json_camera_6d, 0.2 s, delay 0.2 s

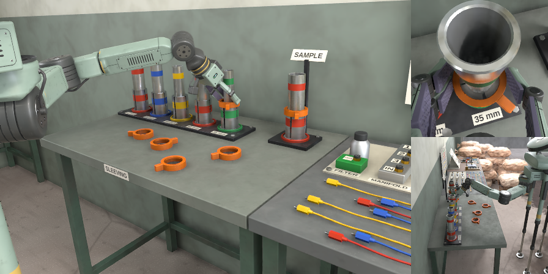R 76 -131 1240, 58 56 59, 56 26 -79, 69. Base. Camera 412, -5 -94 -34
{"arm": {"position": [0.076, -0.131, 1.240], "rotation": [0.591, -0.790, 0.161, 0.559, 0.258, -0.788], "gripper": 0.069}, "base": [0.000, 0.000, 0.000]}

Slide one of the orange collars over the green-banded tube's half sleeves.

{"arm": {"position": [0.077, -0.119, 1.244], "rotation": [0.596, -0.786, 0.164, 0.559, 0.260, -0.787], "gripper": 0.054}, "base": [0.000, 0.000, 0.000]}
